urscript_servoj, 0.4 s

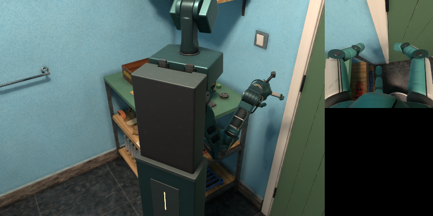R joints 36 14 138 39 -74 127, 514 -214 190, 71 -37 -59, -70 -46 -55, 78, tips 0 -47 153, 41 24 152, -41 24 152. Torso joints 581. Base. Camera -747 -357 913, 72 43 -55, 49 -87 -5
servoj([0.6302, 0.2504, 2.4029, 0.6723, -1.2833, 2.2091])
rq_move(120)
set_thumb([0.000, -0.047, 0.153])
set_index([0.041, 0.024, 0.152])
set_middle([-0.041, 0.024, 0.152])
set_torso([0.581])
set_base([0.000, 0.000, 0.0000])

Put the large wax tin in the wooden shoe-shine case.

servoj([0.4373, 0.2635, 2.2766, 0.6657, -1.2692, 2.1980])
set_middle([-0.040, 0.023, 0.153])
set_base([0.000, 0.000, -0.0001])
